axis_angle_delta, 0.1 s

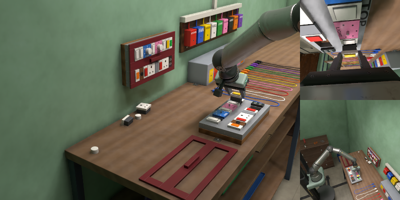R 608 -223 84, 0 -67 -74, 100 0 -1, 45. Base. Camera 199 909 546, 55 -74 -39, -81 -59 -1

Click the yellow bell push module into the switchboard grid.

position: 0.0 0.1 -0.2; rotation: -0.80 -0.60 0.01 0.2; gripper: 3.5
base: 0.0 0.0 0.0
